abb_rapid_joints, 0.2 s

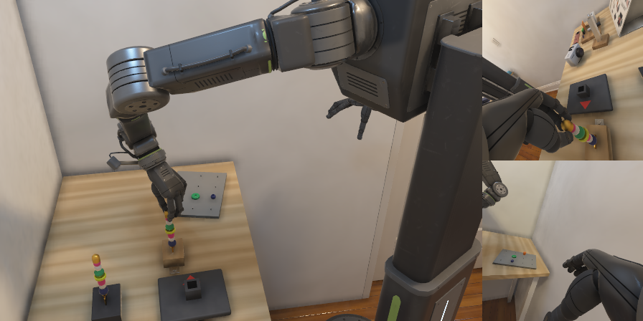R joints -46 14 4 131 60 -38 -31, 280 -143 206, 19 48 -86, 91 25 34, 81, tips 13 -10 103, 18 89 104, 3 90 105, -11 90 102, -24 88 86. L joints 72 57 -120 81 108 -76 -154, 339 379 141, 0 0 -100, 99 15 0, 10, tips 11 -29 104, 21 -53 106, 5 -48 105, -8 -36 47, -18 -35 42. Torso joints 901. Base. Camera -451 785 882, 65 -51 -57, -62 -78 -1
T_ROB_R: MoveAbsJ [-46.1,13.9,4.0,131.1,60.3,-37.6,-31.4], vmax, fine, tool0;
T_ROB_R: g_MoveTo 80.6;
T_ROB_R: Set_thumb [12.6,-10.4,103.3];
T_ROB_R: Set_index [17.7,89.0,104.3];
T_ROB_R: Set_middle [3.3,89.6,105.3];
T_ROB_R: Set_ring [-10.5,89.9,102.2];
T_ROB_R: Set_little [-23.6,87.9,85.7];
T_ROB_L: MoveAbsJ [71.8,56.8,-119.8,80.8,107.5,-76.0,-154.1], vmax, fine, tool0;
T_ROB_L: g_MoveTo 9.7;
T_ROB_L: Set_thumb [10.7,-28.5,104.0];
T_ROB_L: Set_index [21.4,-53.4,106.0];
T_ROB_L: Set_middle [4.8,-48.1,104.7];
T_ROB_L: Set_ring [-8.4,-35.9,46.7];
T_ROB_L: Set_little [-18.1,-35.2,42.5];
Set_torso [901.4];
Set_base [0.0,0.0,0.0];

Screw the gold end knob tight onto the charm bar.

T_ROB_R: MoveAbsJ [-46.1,13.9,3.8,130.9,60.5,-37.4,-31.7], vmax, fine, tool0;
T_ROB_R: Set_thumb [12.5,-10.3,103.3];
T_ROB_L: MoveAbsJ [67.3,63.6,-115.0,77.8,124.4,-66.9,-137.9], vmax, fine, tool0;
T_ROB_L: g_MoveTo 19.0;
T_ROB_L: Set_thumb [11.7,-22.5,104.0];
T_ROB_L: Set_index [21.4,-58.4,105.0];
T_ROB_L: Set_middle [4.8,-55.1,104.7];
T_ROB_L: Set_ring [-8.4,-35.9,47.7];
T_ROB_L: Set_little [-18.1,-34.2,43.5];
Set_torso [902.9];
Set_base [-0.2,0.0,0.0];
